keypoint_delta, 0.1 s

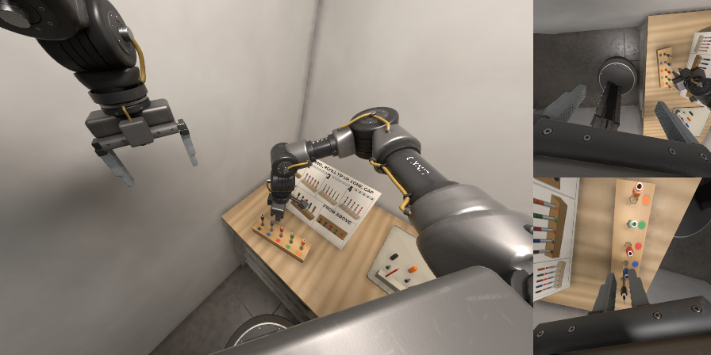R 50 621 385, 0 100 0, -26 0 -97, 20. L -208 245 259, 4 100 -8, 88 0 48, 110. Base. Camera 787, 0 72 69, 100 0 0

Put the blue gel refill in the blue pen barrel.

R551499475505500498495500501 L500500500 B500500500
